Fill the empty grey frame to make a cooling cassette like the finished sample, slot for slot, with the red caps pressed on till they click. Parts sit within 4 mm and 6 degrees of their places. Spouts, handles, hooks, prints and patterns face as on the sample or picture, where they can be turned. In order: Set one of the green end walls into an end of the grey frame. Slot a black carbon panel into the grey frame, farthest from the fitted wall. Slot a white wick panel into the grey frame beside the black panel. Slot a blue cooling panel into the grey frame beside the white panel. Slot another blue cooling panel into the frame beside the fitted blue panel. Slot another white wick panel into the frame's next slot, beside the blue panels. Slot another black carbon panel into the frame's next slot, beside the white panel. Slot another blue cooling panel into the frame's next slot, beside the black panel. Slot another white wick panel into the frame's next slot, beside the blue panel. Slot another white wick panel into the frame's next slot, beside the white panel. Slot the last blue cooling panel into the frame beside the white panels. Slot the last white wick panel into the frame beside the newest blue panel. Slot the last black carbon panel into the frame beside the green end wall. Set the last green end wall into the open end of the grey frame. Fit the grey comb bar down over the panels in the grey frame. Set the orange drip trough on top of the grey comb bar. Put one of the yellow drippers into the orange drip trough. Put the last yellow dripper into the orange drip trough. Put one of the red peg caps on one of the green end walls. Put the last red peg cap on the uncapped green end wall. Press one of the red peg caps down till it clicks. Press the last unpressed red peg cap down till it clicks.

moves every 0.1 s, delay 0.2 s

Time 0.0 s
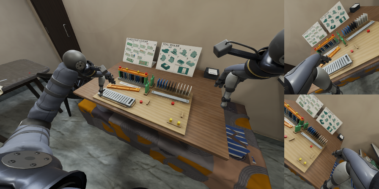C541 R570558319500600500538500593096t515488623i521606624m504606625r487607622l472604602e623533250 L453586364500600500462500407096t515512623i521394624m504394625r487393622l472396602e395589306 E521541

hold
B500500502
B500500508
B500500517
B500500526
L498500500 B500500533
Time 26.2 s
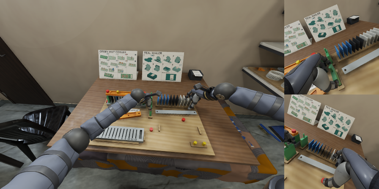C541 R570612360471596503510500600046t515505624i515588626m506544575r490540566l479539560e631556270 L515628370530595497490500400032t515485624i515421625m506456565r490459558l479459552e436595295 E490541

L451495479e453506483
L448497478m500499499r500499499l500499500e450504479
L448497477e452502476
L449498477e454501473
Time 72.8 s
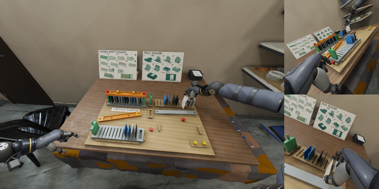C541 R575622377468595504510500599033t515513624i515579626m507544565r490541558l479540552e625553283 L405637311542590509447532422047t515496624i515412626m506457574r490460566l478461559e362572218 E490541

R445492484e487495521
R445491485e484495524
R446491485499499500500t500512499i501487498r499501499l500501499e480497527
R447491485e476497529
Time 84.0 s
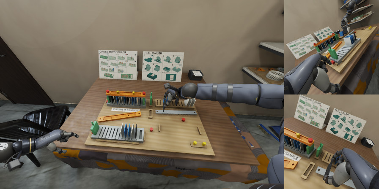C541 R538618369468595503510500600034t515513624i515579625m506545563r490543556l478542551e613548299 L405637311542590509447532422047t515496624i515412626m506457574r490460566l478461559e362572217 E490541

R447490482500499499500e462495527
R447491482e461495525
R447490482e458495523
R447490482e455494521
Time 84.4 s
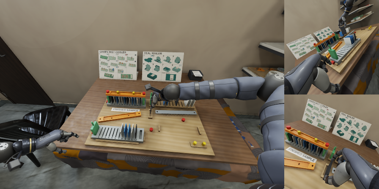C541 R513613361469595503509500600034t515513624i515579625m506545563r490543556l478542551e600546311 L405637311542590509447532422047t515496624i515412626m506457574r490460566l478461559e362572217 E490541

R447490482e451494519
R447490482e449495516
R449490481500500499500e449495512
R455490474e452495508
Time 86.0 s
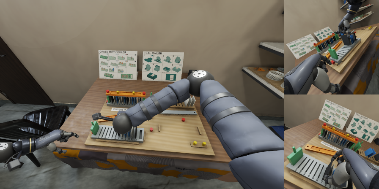C541 R467624331471596502509500600034t516513624i515579625m506545563r490543556l478542551e551552326 L405637311542590509447532422047t515496624i515412626m506457574r490460566l478461559e362572218 E490541

hold
R500501499501500500500
R500503499
R500505499501500500500
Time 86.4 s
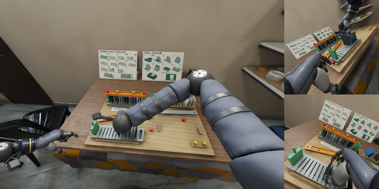C541 R467624331471596502509500600034t516513624i515579625m506545563r490543556l478542551e552552326 L405637311542590509447532422047t515496624i515412626m506457574r490460566l478461559e362572217 E490541

R500506500
R500506500
R500505500
R500505500
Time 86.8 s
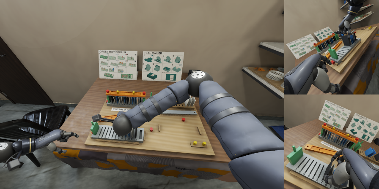C541 R467626331471596504510499600034t516513624i515579625m506545563r490543556l478542551e551553326 L405637311542590509447532422047t515496624i515412626m506457574r490460566l478461559e362572217 E490541

R500506500
R500506500
R500506500
R500505500
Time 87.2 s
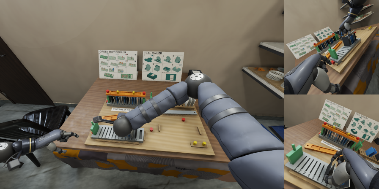C541 R467628331471596504509499600034t516513624i515579625m506545563r490543556l478542551e550555326 L405637311542590509447532422047t515496624i515412626m506457574r490460566l478461559e362572217 E490541

R501505500t500512499
R501505500
hold
R500501499
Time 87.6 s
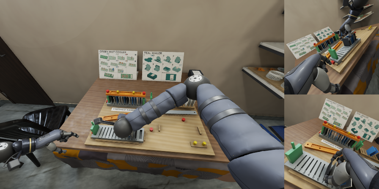C541 R467631331471596504509499600034t516513624i515579625m506545563r490543556l478542551e550557325 L405637311542590509447532422047t515496624i515412626m506457574r490460566l478461559e362572217 E490541

hold
hold
Rt500508499i501492499
Rt500502500i500498500
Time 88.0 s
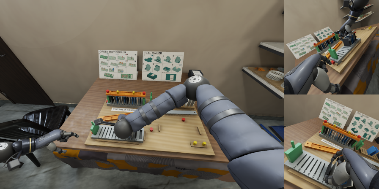C541 R467632330471596504509499600034t516513624i515579625m506545563r490543556l478542551e550557325 L405637311542590509447532422047t515496624i515412626m506457574r490460566l478461559e362572217 E490541

R500499500t500499500i500501500
Rt500498500i500502500
Rt500497500i500503500
Rt500495500i500505500m500500501r500500501l500500501
Rt500494500i500507500m500499505r500500503l501498503
Ri500505500m500500506r500499504l501497504
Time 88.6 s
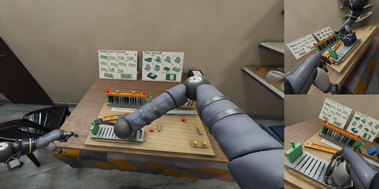C541 R467631331471596504509499600038t516510624i515583625m506545563r490543556l478542551e550557325 L405637311542590509447532422047t515496624i515412626m506457574r490460566l478461559e362572217 E490541

Rm500500506r500498507l500499504
Rm500500506r500499504l500500502
R500497500t499500500m500499505r500501503l500500502
R501489500r500500502e500492500
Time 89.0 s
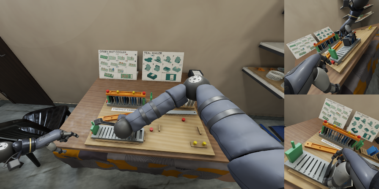C541 R467631330471596504509499600046t516505624i515588625m506544569r490541560l478540555e550557325 L405637311542590509447532422047t515496624i515412626m506457574r490460566l478461559e362572217 E490541

R503481502m500500502r500499503l500500502e505484501
R509473508e515480501 Le500500501
R519473516500500501500e526480499
R531483526l501500501e541484498
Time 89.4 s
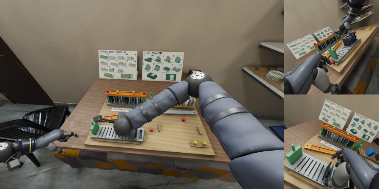C541 R467627331471596504509499600046t515505624i515588625m506543574r490541564l478540557e551554326 L405637311542590509447532422047t515496624i515412626m506457574r490460566l478461559e362572217 E490541

R538494532e546493495
R542499535e547495493
R542502535l500499501e547498490
R541500535500500501500e542495488
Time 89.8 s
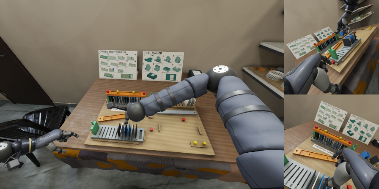C541 R481619342470595504509499600046t515505624i515588625m506544574r490540566l479540559e566547324 L405636311542590509447532422047t515496624i515412626m506457574r490460566l478461559e362571217 E490541

R541502534e540498486
R541498535500500501500e537496485
R542501534e533499485
R542500535e527497486
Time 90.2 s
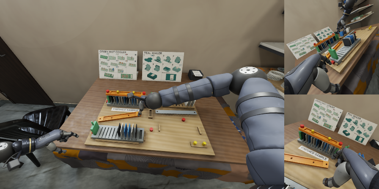C541 R499620357469595503509499600046t515505624i515588625m506544574r490540566l478539559e584546319 L405636311542590509447532422047t515496624i515412626m506457574r490460566l478461559e362572218 E490541

R541501535e523498487
R540500535500500501500e520500488
R541500534e517499489
R542501534e513498491
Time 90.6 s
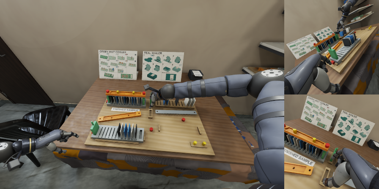C541 R517620372469595503509500600046t515505624i515588625m506544574r490540566l478539559e596545313 L405637311542590509447532422047t515496624i515412626m506457574r490460566l478461559e362572217 E490541

R541501535e508497494
R541501535
R537506531500500501500
R527518522
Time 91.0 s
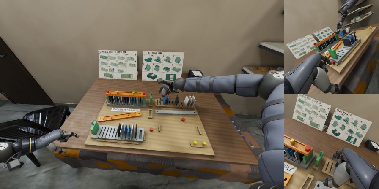C541 R535621386468595503509500600046t515505624i515588625m506544574r490540566l478539559e602545309 L405637311542590509447532422047t515496624i515412626m506457574r490460566l478461559e362572218 E490541

R517527514
R507526506
R501519502
R500509500
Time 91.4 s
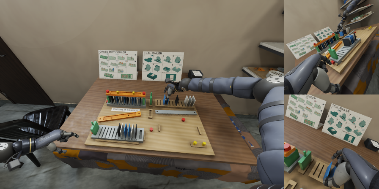C541 R545629395467594502509501600046t515505624i515588625m506544574r490540566l478539559e602549309 L405637311542590509447532422047t515496624i515412626m506457574r490460566l478461559e362572217 E490541

R500502499
hold
hold
Rt500505500i500494500
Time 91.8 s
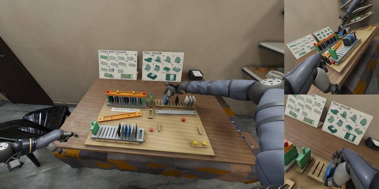C541 R545632395467594503509500600046t515505624i515588625m506544574r490540566l478539559e601551310 L405637311542590509447532422047t515496624i515412626m506457574r490460566l478461559e362572218 E490541

Rt500511500i500488500
R500499500t500511500
Rt500502500i500498500
Rt500505499i500495499m500500498r500500498l501500499
Rt501510499i501490499m500500497r500500497l501500497
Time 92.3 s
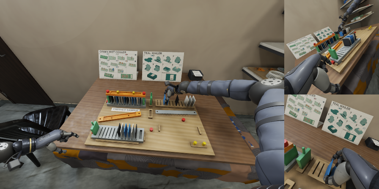C541 R545632395467594503509500600035t515512625i515580626m506544574r490540566l478539559e601551310 L405637311542590509447532422047t515496624i515412626m506457574r490460566l478461559e362572217 E490541

Rm500500497
Rt501512499i501488499m500500497r500500497l501500497
Ri501488499m500500497r500500497
Rt501513499m500500497l501501498
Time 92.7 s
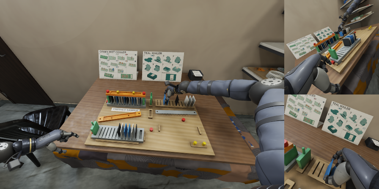C541 R545632395467594503509500600034t515513624i515579625m506544572r490540563l479539557e601551310 L405637311542590509447532422047t515496624i515412626m506457574r490460566l478461559e362572217 E490541

Rm500500497r500500497l500500498
hold
Rt500512499m500500497r500501497l500500498
R501497500
R501489500m500500497l500501498e501492499
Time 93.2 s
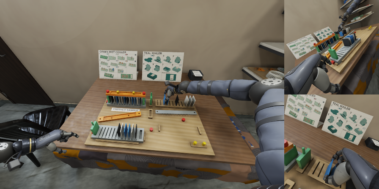C541 R545632395467594503509500600033t515513624i515579625m506544567r490540559l479539554e601551310 L405637311542590509447532422047t515496624i515412626m506457574r490460566l478461559e362572217 E490541

R498481497e503486497
R488476490m500501498r499501499l500501499
R477477482
R467481474
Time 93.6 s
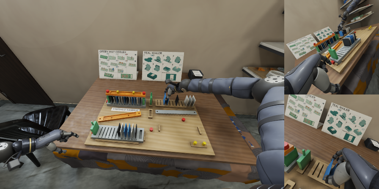C541 R545629395467594503509500600033t515513624i515579625m506544564r490541557l479540552e602548309 L405637311542590509447532422047t515496624i515412626m506457574r490460566l478461559e362572217 E490541

R461483469500500499500r500501499l500501499
R458484467e493492504
R457484467e488490507
R457485466e486490508
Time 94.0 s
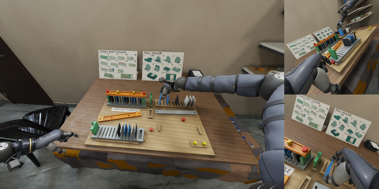C541 R532619385468595503509500600034t515513624i515579625m506545563r490542557l478541551e602545309 L405637311542590509447532422047t515496624i515412626m506457574r490460566l478461559e362572217 E490541

R457484467e482491510
R457485467499500499500e477491512
R457485467e475489512
R457485467e472489512
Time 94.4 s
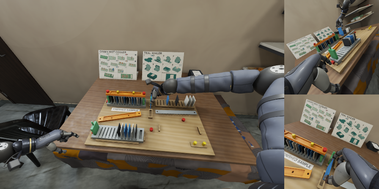C541 R514613371468595503509500600034t515513624i515579625m506545563r490542556l478542551e597541312 L405637311542590509447532422047t515496624i515412626m506457574r490460566l478461559e362572218 E490541

R458484467e467490512
R458484466e465489511
R458484466e462488510
R458484467500499499500e458488508
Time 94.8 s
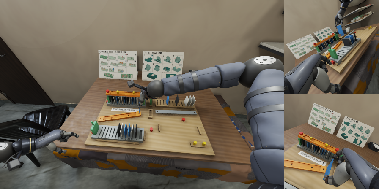C541 R497607358469595503509500600034t515513624i515579625m506545563r490542556l478542551e584536318 L405637311542590509447532422047t515496624i515412626m506457574r490460566l478461559e362572217 E490541

R457486467e456490507
R457490467e454493505
R459500469e452497503
R467520474
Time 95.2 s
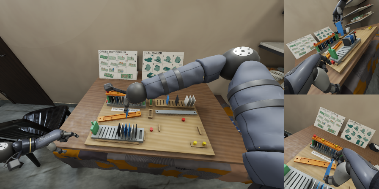C541 R477599343470595503509500600034t515513624i515579625m506545563r490542556l478542551e567531322 L405637311542590509447532422047t515496624i515412626m506457574r490460566l478461559e362572217 E490541

R477538482499500499500
R489549491e477529505
R497549497500500500500e486530504
R501539499e491522502
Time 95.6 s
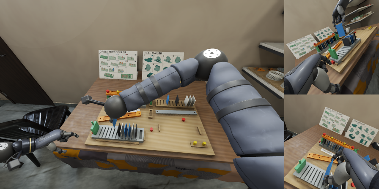C541 R462607332471596502509500600034t515513624i515579625m506545563r490542556l478542551e549535324 L405637311542590509447532422047t515496624i515412626m506457574r490460566l478461559e362572218 E490541

R501525500e495515501
R501511500
hold
hold
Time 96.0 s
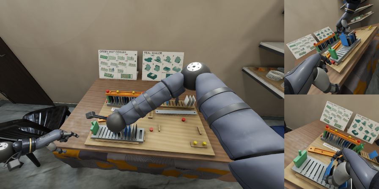C541 R461623331471596502509500600034t515513624i515579625m506545563r490542556l478542551e544545325 L405637311542590509447532422047t515496624i515412626m506457574r490460566l478461559e362572217 E490541

hold
hold
R500500500
R500503501501500500500e499507500
R500505501e502512501
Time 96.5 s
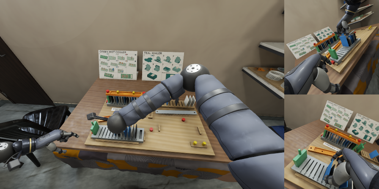C541 R462624331471596502509500600034t515513624i515579625m506545563r490542556l478542551e544546325 L405637311542590509447532422047t515496624i515412626m506457574r490460566l478461559e362572217 E490541

R500505501t502512499r500501500e502511501
R500505500e500510500
R500506500e500511500
R500506499
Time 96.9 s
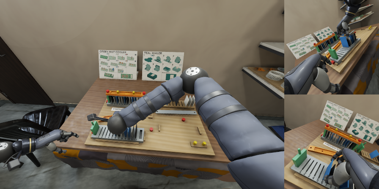C541 R461626331471596503509499600034t515513624i515579625m506545563r490542556l478542551e545549325 L405637311542590509447532422047t515496624i515412626m506457574r490460566l478461559e362572217 E490541

R500505500
R501507499
R501506500
R500505500
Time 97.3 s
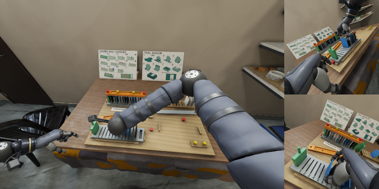C541 R461628331471596503509499600034t516513625i515579625m506545563r490543556l478542551e545552325 L405636311542590509447532422047t515496624i515412626m506457574r490460566l478461559e362572217 E490541

R500505500
R500505500
R500504500
Rt500512499
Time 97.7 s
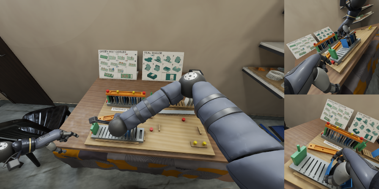C541 R461630331471596503509499600034t516513625i515579625m506545563r490543556l478542551e545554325 L405636311542590509447532422047t515496624i515412626m506457574r490460566l478461559e362572217 E490541

hold
hold
Rt500507499i501493499
Rt500501500i500499500
